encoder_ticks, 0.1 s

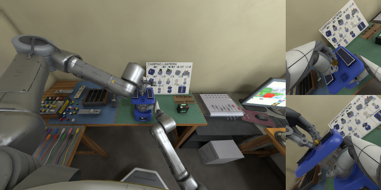R joints 2 2 -37 112 -3 -32 88, 562 76 165, 29 94 -20, 96 -29 0, 88, tips 10 0 134, 25 104 136, 7 104 136, -11 104 132. L joints 88 53 -93 134 46 -79 107, 561 74 256, -1 -1 -100, -100 4 1, 17, tips 16 -34 134, 26 -68 135, 7 -66 135, -11 -47 60. Torso joints 783. Base. Head 8 46. Camera 134 13 680, 69 10 -72, 14 -99 0
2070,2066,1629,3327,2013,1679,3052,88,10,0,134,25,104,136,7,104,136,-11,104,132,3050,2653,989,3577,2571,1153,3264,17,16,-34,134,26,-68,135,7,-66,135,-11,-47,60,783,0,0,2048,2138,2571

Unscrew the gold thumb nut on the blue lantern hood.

2072,2065,1629,3327,2013,1678,3052,74,6,25,134,25,97,137,7,95,136,-11,100,132,3079,2573,1002,3552,2674,979,3506,2,16,-45,130,25,-63,133,7,-61,132,-11,-46,61,781,0,0,2048,2138,2571
